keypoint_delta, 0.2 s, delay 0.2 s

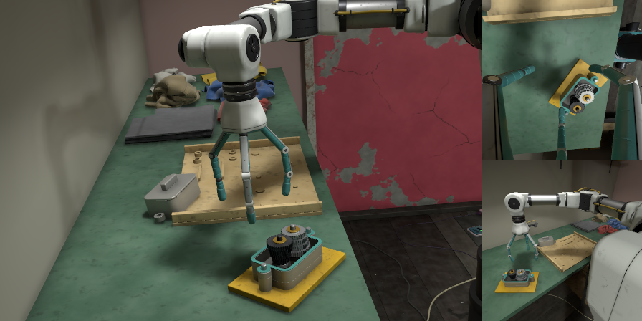R -15 489 1024, 4 100 -1, 84 -4 -54, 128, tips 0 -70 200, 61 35 200, -61 35 200. Base. Camera 608, -3 37 93, 100 8 0

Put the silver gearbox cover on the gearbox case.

R425494588509504490510495511t500500500i500500500m500500500 B500500500
